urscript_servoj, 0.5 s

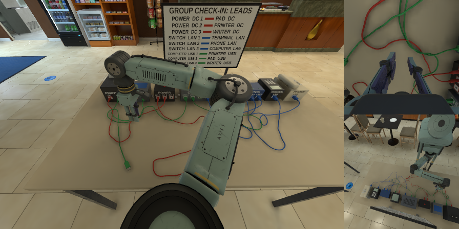R joints 35 103 -78 111 106 -96 -1, 641 173 873, 1 0 -100, 98 -19 1, 30. Torso joints 564. Base. Head 0 46. Camera 236 0 1294, 70 0 -72, 0 -100 0
servoj([0.6027, 1.8015, -1.3677, 1.9297, 1.8490, -1.6732, -0.0134])
rq_move(191)
set_torso([0.564])
set_base([0.000, 0.000, 0.0000])
set_head([-0.0013, 0.8010])

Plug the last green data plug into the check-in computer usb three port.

servoj([0.6183, 1.7407, -1.2803, 2.1490, 1.8670, -1.7142, -0.6898])
set_torso([0.565])
set_base([0.000, 0.000, -0.0001])
set_head([0.0006, 0.8008])
